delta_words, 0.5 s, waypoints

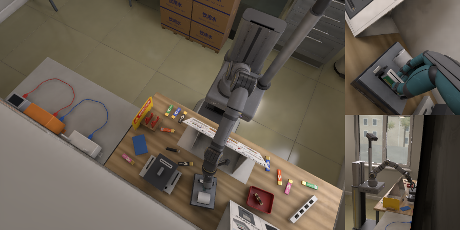R 172 1085 112, 1 100 9, -17 9 -98, 10, tips 13 28 104, 17 51 105, 3 50 105. Base. Camera 1175, 1 92 40, 100 -1 0

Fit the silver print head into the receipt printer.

R down 8 ccw 1 close 10t499509497i500494498m500497499 B500500500
